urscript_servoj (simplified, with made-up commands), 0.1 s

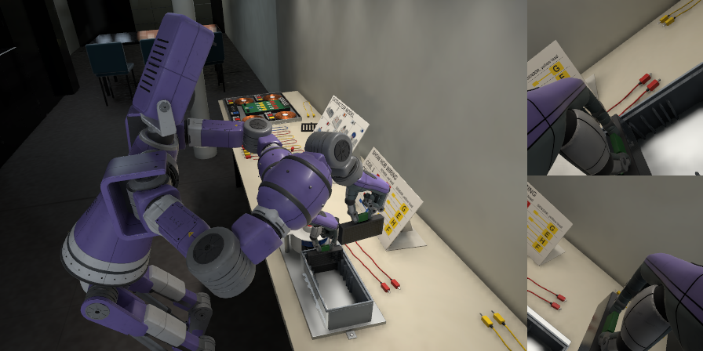R joints 119 69 -66 102 80 -81 24, 541 -320 368, 0 0 -100, 99 15 0, 13, tips 15 24 124, 15 60 126, 7 45 62, -10 43 55. L joints 112 -1 -102 87 46 -81 98, 515 -137 129, 1 0 -100, -100 -1 -1, 11, tips 15 -29 124, 15 -65 125, 7 -44 63, -10 -42 56. Torso joints 404. Base. Camera 212 -970 883, 14 86 -49, 98 -19 -6
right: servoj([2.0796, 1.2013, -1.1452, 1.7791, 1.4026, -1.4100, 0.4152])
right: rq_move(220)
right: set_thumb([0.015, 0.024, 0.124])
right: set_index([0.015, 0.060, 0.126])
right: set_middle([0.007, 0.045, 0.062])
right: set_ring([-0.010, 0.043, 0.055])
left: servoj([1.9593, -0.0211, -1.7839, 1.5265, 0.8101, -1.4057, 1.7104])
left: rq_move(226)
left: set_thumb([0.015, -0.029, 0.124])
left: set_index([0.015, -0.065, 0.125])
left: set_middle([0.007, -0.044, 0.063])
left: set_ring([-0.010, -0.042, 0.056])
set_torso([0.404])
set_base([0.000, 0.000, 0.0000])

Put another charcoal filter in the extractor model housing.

right: rq_move(255)
right: set_thumb([0.016, 0.036, 0.121])
right: set_index([0.017, 0.049, 0.122])
right: set_middle([0.007, 0.045, 0.063])
left: servoj([1.9523, -0.0224, -1.7886, 1.5223, 0.8030, -1.4010, 1.7128])
left: rq_move(255)
left: set_thumb([0.016, -0.039, 0.121])
left: set_index([0.017, -0.055, 0.123])
